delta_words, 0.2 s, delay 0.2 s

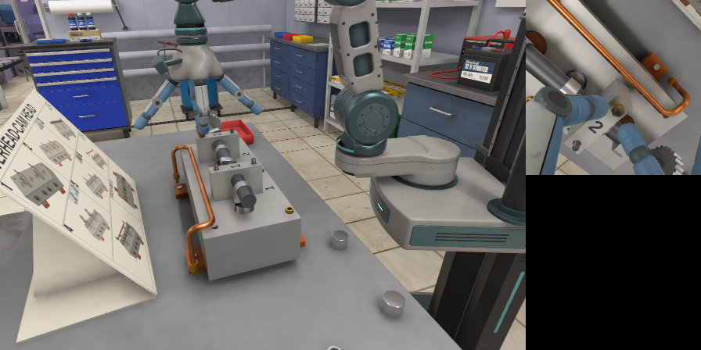R -136 224 668, 0 100 0, -32 0 95, 20, tips 0 -20 158, 124 0 138, 0 19 158, -124 0 138. Base. Camera 413, -1 47 88, 100 3 0

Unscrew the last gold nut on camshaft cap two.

R left 5 down 15 away 2 cw 1 close 11t500505500i500500499m500495500r500500500 B500500500
